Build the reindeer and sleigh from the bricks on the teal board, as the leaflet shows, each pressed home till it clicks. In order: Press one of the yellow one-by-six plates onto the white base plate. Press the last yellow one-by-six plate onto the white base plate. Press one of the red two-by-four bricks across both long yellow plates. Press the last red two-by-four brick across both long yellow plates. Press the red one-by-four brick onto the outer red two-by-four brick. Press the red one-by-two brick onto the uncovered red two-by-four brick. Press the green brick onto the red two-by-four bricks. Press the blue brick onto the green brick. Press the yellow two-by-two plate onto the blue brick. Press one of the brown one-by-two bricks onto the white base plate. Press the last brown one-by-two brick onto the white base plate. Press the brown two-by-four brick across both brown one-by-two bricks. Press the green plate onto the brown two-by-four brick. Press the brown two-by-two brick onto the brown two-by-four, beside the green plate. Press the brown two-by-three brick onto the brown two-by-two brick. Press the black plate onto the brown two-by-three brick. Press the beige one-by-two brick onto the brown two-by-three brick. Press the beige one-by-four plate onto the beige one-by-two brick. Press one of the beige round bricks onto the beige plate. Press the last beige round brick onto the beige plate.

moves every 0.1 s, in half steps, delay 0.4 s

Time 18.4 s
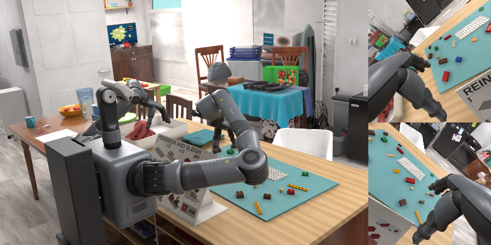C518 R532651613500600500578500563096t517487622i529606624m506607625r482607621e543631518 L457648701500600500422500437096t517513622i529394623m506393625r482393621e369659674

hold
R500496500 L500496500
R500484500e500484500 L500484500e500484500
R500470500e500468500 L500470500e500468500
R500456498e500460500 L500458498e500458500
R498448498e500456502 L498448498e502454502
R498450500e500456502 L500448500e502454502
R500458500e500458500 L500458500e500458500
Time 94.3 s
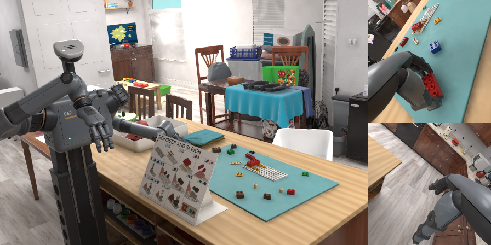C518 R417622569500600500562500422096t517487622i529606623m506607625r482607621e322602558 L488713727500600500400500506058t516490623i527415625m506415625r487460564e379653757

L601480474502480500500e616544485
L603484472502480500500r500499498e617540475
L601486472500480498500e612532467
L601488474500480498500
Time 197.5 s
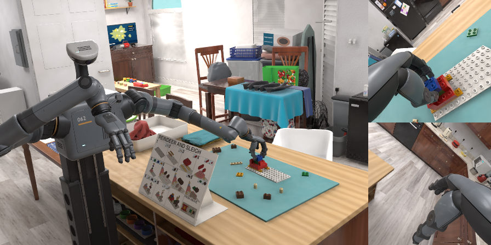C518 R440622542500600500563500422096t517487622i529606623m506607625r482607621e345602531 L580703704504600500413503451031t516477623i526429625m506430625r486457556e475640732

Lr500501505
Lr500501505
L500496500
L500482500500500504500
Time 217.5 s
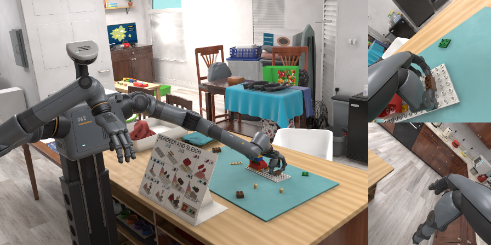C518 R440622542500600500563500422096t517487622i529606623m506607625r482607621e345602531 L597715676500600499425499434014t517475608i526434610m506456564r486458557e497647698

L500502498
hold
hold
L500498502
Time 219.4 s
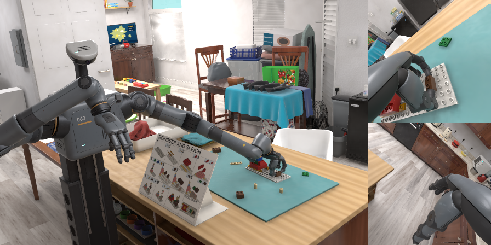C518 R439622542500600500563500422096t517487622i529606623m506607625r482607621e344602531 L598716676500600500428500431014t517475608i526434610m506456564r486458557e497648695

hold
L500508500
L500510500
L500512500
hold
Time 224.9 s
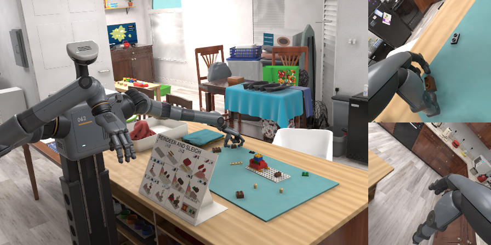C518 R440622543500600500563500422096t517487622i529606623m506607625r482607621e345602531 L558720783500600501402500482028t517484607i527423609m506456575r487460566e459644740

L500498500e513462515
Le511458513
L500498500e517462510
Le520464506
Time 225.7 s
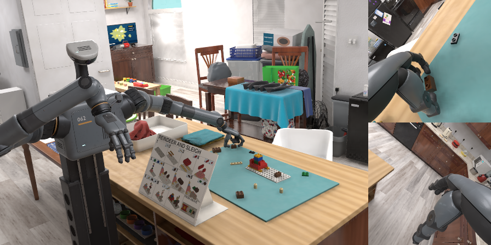C518 R440622542500600500563500422096t517487622i529606623m506607625r482607621e344602531 L558720783500600501402500482028t517484607i527423609m506456575r487460566e462635742

Lt500495500i499505500
hold
Li499505500
Lt500497500i499505500
Li500505500
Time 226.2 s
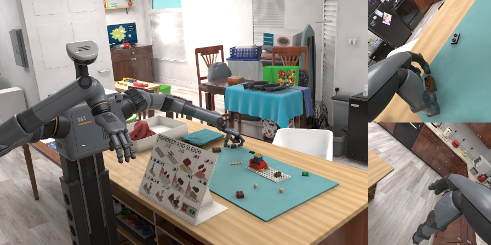C518 R440622542500600500563500422096t517487622i529606623m506607625r482607621e345602531 L558720783500600501402500482027t517484608i527424609m506456575r487460566e463633742

Lt500498500i500505500
L500498500500498500500t500497500i500505500
L500496500t500498499i500503499
L500486498t501492497i499508496m500500497r500500498
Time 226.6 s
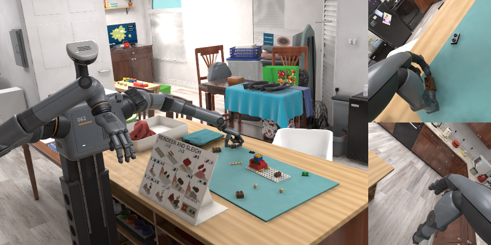C518 R440622542500600500563500422096t517487622i529606623m506607625r482607621e345602531 L558720783500600501402500482018t517478608i526431609m506456575r487460566e463633742

L503472494498498500500t502486495i499513493r500500497
L508456481498496500500t502485495i499514492m500500497r500500497e497446514
L514444463500492500500t502483495i499517492m500500497r500500497e492430515
L520446438500490500500m500500497r500500497e487452515
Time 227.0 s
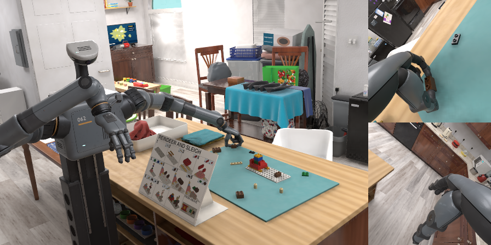C518 R440622542500600500563500422096t517487622i529606623m506607625r482607621e345602531 L558719783500600501402500481015t517477607i526434609m506456574r487460566e462631743

L526452418500488500500m500500497r500500497e477488512
L529460412500486500500t503484494i499517491m500500497r500500497e475524508
L531466411498486500500e482550498
L533470409498486500500m500500497r500499498e495564489
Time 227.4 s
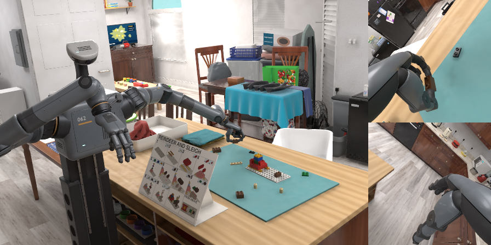C518 R440622543500600500563500422096t517487622i529606623m506607625r482607621e345602531 L560709777499600500403500476014t516476608i526434609m506456570r487460562e461622745

L533476407500486500500e512554483
L533480405500486500500
L534482403500486500500m500499498r500499498
L534486403500486500500
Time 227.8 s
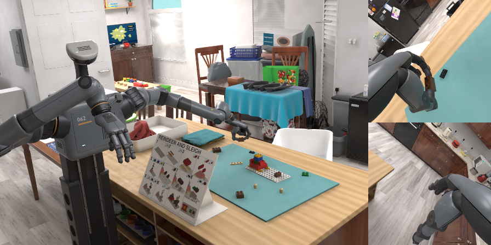C518 R440622543500600500563500422096t517487622i529606623m506607625r482607621e344602531 L568699755499600500406499465014t516475608i526434610m506456566r487459559e457628746

L534490403500486500500
L534494403500486500500e551506467
L534496401500486500500e556504461
L534500401500486500500e559508453
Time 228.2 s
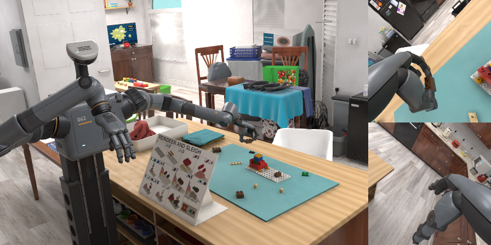C518 R440622542500600500563500422096t517487622i529606623m506607625r482607621e345602531 L575695734500600500411500455014t516475608i526434610m506455564r487458557e464634741

L534506403500486500500e560514445
L531514405498486500500e556522439
L531522407498486500500e553526433
L528538418500488500500
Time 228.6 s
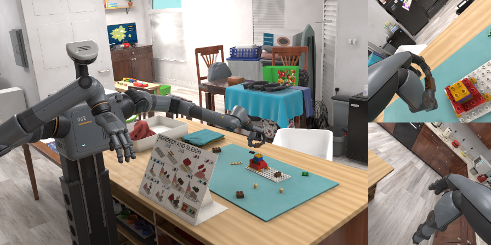C518 R440622543500600500563500422096t517487622i529606623m506607625r482607621e345602531 L582694715500600500416500446014t516475608i526434610m506455563r487458556e474635735

L523554432500488500500
L512562457
L504560484500498498500
L500548500
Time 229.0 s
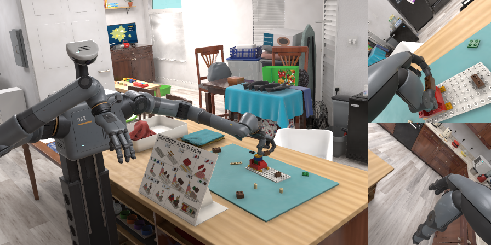C518 R440622542500600500563500422096t517487622i529606623m506607625r482607621e345602531 L590700692499600500423500437014t516475608i526434610m506455563r487458556e489641718

L498534502
L498518500
hold
hold
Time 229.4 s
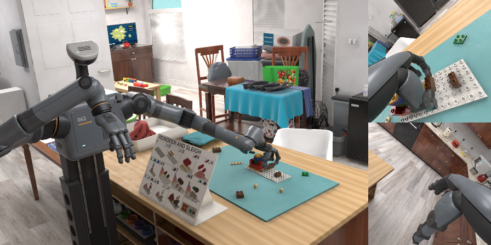C518 R440622542500600500563500422096t517487622i529606623m506607625r482607621e345602531 L591711686500600500425500434014t516475608i526434610m506455563r487458556e491647710

hold
L500502500500494500500
L500506500500490500500
L500508498
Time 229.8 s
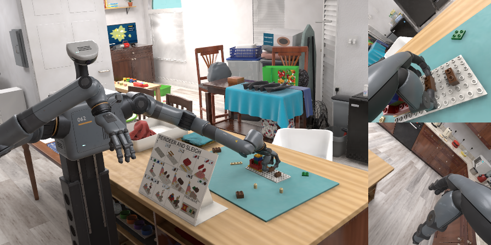C518 R440622542500600500563500422096t517487622i529606623m506607625r482607621e345602531 L591715686500600500425500434014t516475608i526434610m506455563r487458556e491649708

L500506498
L500504500t505484494i499517490r500499500
L500504502
L500504502
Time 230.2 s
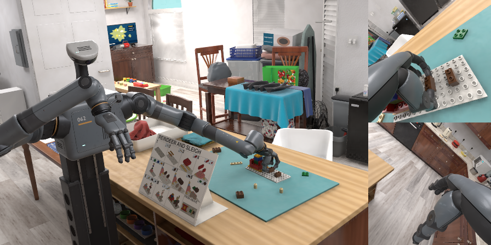C518 R440622542500600500563500422096t517487622i529606623m506607625r482607621e345602531 L591716686500600500428500431014t516475608i526434610m506455563r487458556e491650706

L500506500
hold
hold
hold
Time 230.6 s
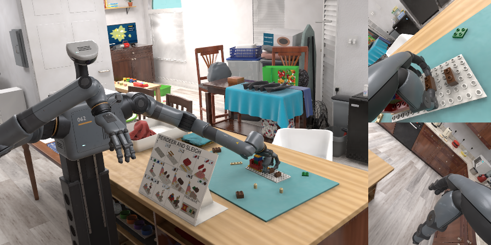C518 R439622542500600500563500422096t517487622i529606623m506607625r482607621e345602531 L592717686500600500428500431014t518476608i526434609m506455563r486457556e491650706

L500500500500504500500
L500496500500508500500
L500496500500508500500
hold
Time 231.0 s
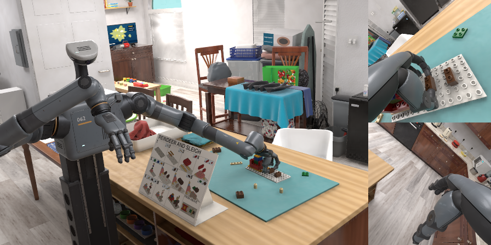C518 R439622542500600500563500422096t517487622i529606623m506607625r482607621e345602531 L592717686500600500428500431014t518476608i526434609m506455563r486457556e491650706

hold
L500500500
L500504500
L500506500
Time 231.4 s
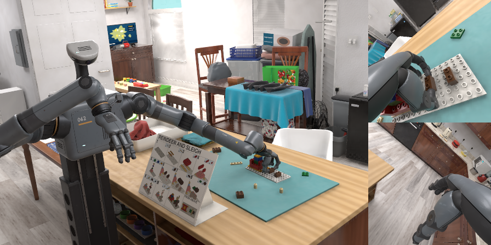C518 R440622542500600500563500422096t517487622i529606623m506607625r482607621e345602531 L592716686500600500425500434014t518476608i526434609m506455563r486457556e491650707

L500506502
hold
hold
L500506500
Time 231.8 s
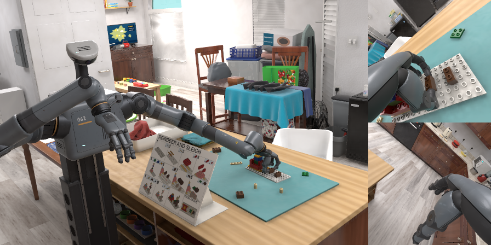C518 R440622542500600500563500422096t517487622i529606623m506607625r482607621e345602531 L592717686500600500425500434014t518476608i526434609m506455563r486457556e491650707

hold
Lt502484494
hold
L500510502
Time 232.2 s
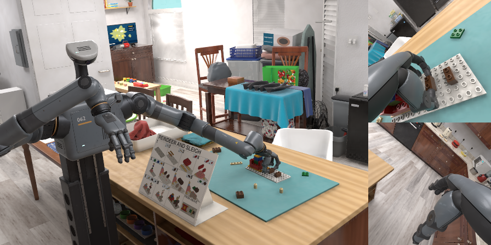C518 R439622542500600500563500422096t517487622i529606623m506607625r482607621e345602531 L592717686500600500425500434015t518476608i526434609m506455563r486457556e491650707

L498512502
hold
L500514502
hold
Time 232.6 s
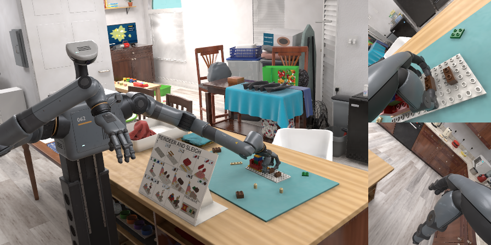C518 R439622542500600500563500422096t517487622i529606623m506607625r482607621e345602531 L592717686501600500425501434014t517476608i526434609m506455563r486457556e491650707

L498514502
hold
hold
L498516502
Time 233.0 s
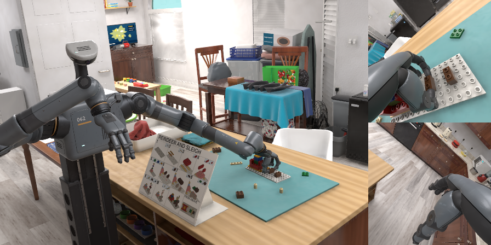C518 R439622542500600500563500422096t517487622i529606623m506607625r482607621e345602531 L592717686501600500425501434014t517476608i526434609m506455563r486457556e491650707

hold
hold
hold
hold
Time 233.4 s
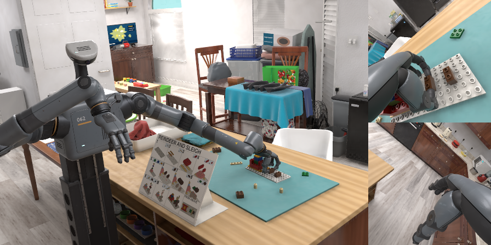C518 R439622542500600500563500422096t517487622i529606623m506607625r482607621e345602531 L592717686501600500425501434014t517475607i526434609m506455563r486457556e491650707

L500506504492498499500
L500498504486498495500
L498498504
hold
L500498500498500500500
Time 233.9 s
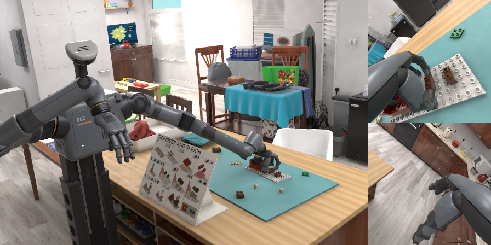C518 R439622542500600501563500422096t517487622i529606623m506607625r482607621e345602531 L592717686501600499425501434014t517475607i526434609m506455563r486457556e491650707

L500500498
L500504500
L500506500
L500506500
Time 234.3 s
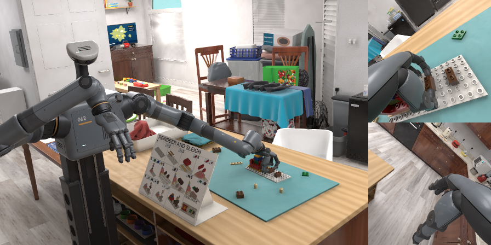C518 R440622543500600500563500422096t517487622i529606623m506607625r482607621e345602531 L591717687503600494425498433014t517475608i526434609m506455563r486457556e489650710

L500506500
L500506500
hold
hold
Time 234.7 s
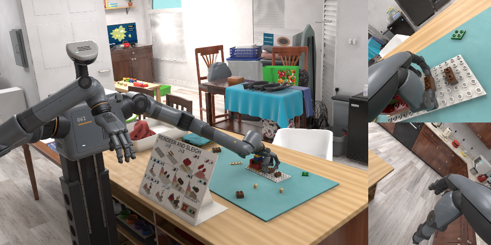C518 R439622542500600500563500422096t517487622i529606623m506607625r482607621e345602531 L591717687504600493425498434014t517475608i526434609m506455563r486457556e489651710

L500508500502500500500
L500510500504500502500
L500510500506500505500
L500510500506500505500
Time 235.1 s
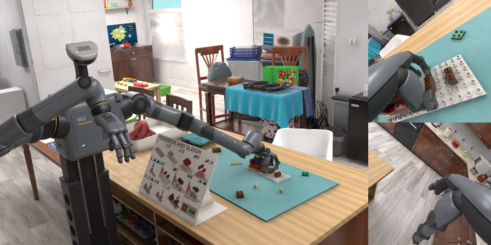C518 R439622542500600500563500422096t517487622i529606623m506607625r482607621e345602531 L591717686504600494425498433014t517475608i526434609m506455563r486457556e489651710

L500510500506500503500
L500510500
L500512500502500502500
hold
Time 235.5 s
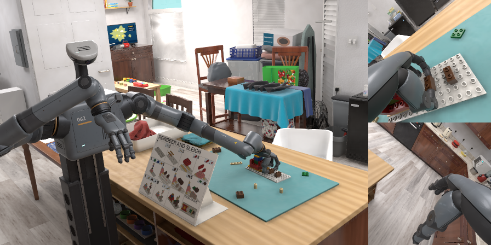C518 R439622542500600500563500422096t517487622i529606623m506607625r482607621e345602531 L592718686502600497425499433014t517475608i526434609m506455563r486457556e490651708

L500514500
hold
hold
hold
